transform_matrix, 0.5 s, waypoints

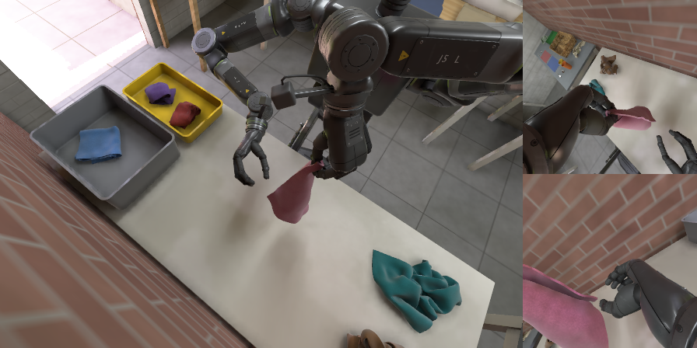R 467 -39 249, 41 87 -27, 90 -43 0, 30, tips 15 25 125, 21 69 125, 4 70 125, -13 70 122, -27 72 109. L 458 83 472, -10 -22 -97, -39 -89 25, 0, tips 22 -48 121, 24 -60 127, 4 -50 123, -13 -49 122, -27 -51 109. Base. Camera 719 106 892, -38 -20 -90, -60 80 7
right matrix: 0.117 0.903 0.413 0.467 0.240 -0.429 0.871 -0.039 0.964 -0.003 -0.267 0.249; gripper: 0.030; thumb: 0.015 0.025 0.125; index: 0.021 0.069 0.125; middle: 0.004 0.070 0.125; ring: -0.013 0.070 0.122; little: -0.027 0.072 0.109
left matrix: 0.916 -0.387 -0.103 0.458 -0.401 -0.889 -0.223 0.083 -0.005 0.246 -0.969 0.472; gripper: 0.000; thumb: 0.022 -0.048 0.121; index: 0.024 -0.060 0.127; middle: 0.004 -0.050 0.123; ring: -0.013 -0.049 0.122; little: -0.027 -0.051 0.109
base: 0.000 0.000 0.000

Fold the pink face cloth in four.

right matrix: 0.117 0.903 0.413 0.478 0.240 -0.429 0.871 -0.013 0.964 -0.003 -0.267 0.248; gripper: 0.024; thumb: 0.015 0.028 0.124; index: 0.021 0.067 0.125; middle: 0.004 0.067 0.125; ring: -0.013 0.068 0.122; little: -0.027 0.069 0.109
left matrix: 0.914 -0.391 -0.107 0.458 -0.405 -0.887 -0.220 0.083 -0.009 0.245 -0.970 0.472; thumb: 0.020 -0.071 0.108; index: 0.020 -0.036 0.117; middle: 0.004 -0.047 0.120; ring: -0.013 -0.050 0.122; little: -0.027 -0.052 0.109
